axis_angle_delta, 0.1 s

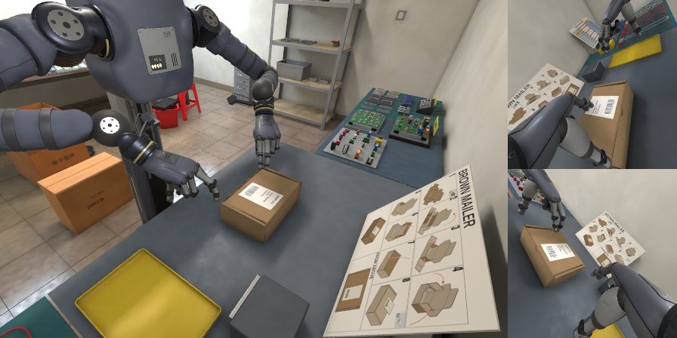R 419 -208 166, 18 9 -98, 86 47 20, 96, tips 15 -11 123, 24 102 125, 6 105 126, -10 40 66, -21 39 59. L 441 67 140, 11 -13 -99, -64 75 -16, 96, tips 15 9 124, 24 -102 126, 7 -103 126, -10 -40 66, -21 -40 59. Base. Camera 762 -497 557, -43 70 -58, 83 55 5

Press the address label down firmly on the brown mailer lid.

right position: 0.3 -1.2 0.7; rotation: -0.24 0.87 0.42 3.5; thumb: 0.0 -0.2 0.0; index: 0.0 0.3 -0.1; middle: 0.0 0.1 0.0; ring: 0.0 0.0 -0.1; little: 0.0 0.0 0.0
left position: -0.7 5.1 1.1; rotation: 0.10 0.04 0.99 6.5; thumb: 0.0 0.3 -0.1; index: 0.0 -0.4 -0.1; middle: 0.0 -0.2 0.0; ring: 0.0 0.0 0.0; little: 0.0 0.0 0.0
base: 0.0 0.0 0.0
